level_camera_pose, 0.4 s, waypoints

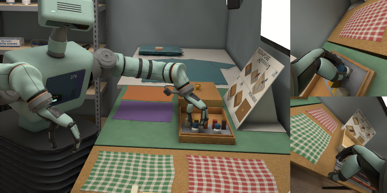R -205 411 856, 0 100 0, 94 0 -33, 44, tips 13 11 104, 20 67 105, 5 68 105. L 194 493 1228, -2 100 -2, -91 -1 41, 16, tips 13 -22 105, 20 -51 106, 6 -50 106. Base. Camera 553, 0 30 95, 100 -1 0
R449603464500600500594500467044t500500500i500500500m500500500 L549623557498600498409499541016t500500500i500500500m500500500 B500500500

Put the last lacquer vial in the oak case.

L549624557498600498409499541026t500507500i500493500m500492500
